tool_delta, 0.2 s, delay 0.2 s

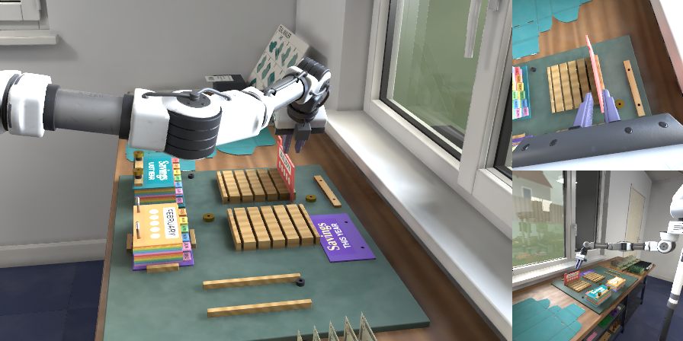R 92 482 1236, -10 86 49, 98 1 18, 18. Base. Camera 627, 1 40 92, 100 -2 0

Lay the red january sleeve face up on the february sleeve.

R494500511500500500500
